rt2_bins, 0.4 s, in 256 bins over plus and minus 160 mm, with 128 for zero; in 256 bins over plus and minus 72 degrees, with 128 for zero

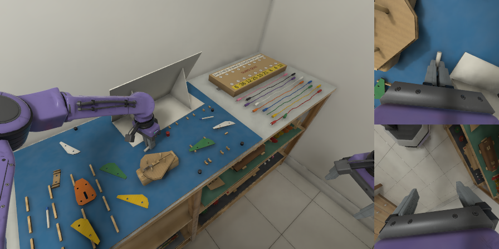R 360 -401 146, -1 0 -100, 97 22 -1, 94. L 578 182 32, 0 0 -100, 53 85 0, 9. Base. Camera 131 5 623, 69 4 -72, 6 -100 0

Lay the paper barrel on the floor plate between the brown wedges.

0 128 128 128 128 128 128 0 108 106 168 128 128 118 239 128 128 128
